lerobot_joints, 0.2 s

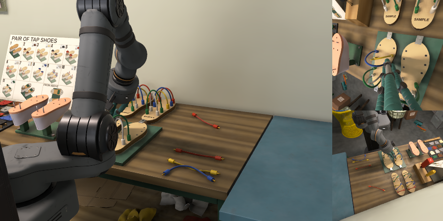R joints 56 -69 26 114 45 37 -95, 536 89 68, 21 49 -85, 81 -57 -12, 13. Torso joints 653. Base. Camera -460 -629 598, 82 42 -39, 43 -90 -6
{"j1.pos": 55.9, "j2.pos": -68.9, "j3.pos": 25.8, "j4.pos": 114.2, "j5.pos": 45.4, "j6.pos": 36.6, "j7.pos": -95.1, "grip.pos": 10, "t1.pos": 652.9, "forward.pos": 0.0, "left.pos": 0.0, "turn_left.pos": 0.0}

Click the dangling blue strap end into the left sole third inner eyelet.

{"j1.pos": 55.5, "j2.pos": -68.0, "j3.pos": 26.3, "j4.pos": 113.6, "j5.pos": 44.5, "j6.pos": 37.7, "j7.pos": -94.7, "grip.pos": 0, "t1.pos": 652.9, "forward.pos": 0.0, "left.pos": 0.1, "turn_left.pos": 0.0}
